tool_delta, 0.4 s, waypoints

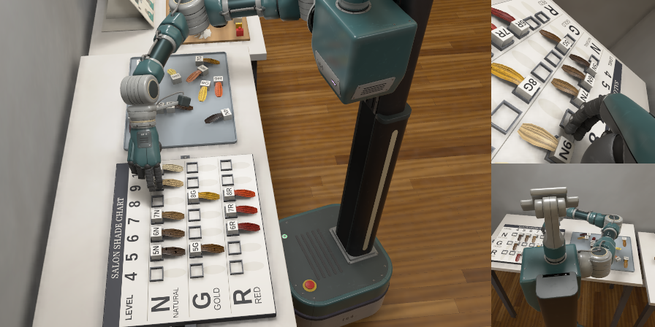R -226 1022 916, 0 100 0, 10 0 -100, 35, tips 15 22 125, 24 72 125, 6 72 125, -10 41 62, -22 40 55. Base. Camera 1070, 0 73 69, 100 0 0

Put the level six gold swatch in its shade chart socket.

R492433468499500501499t500500500m500499500r500500504l500500501 B499500500
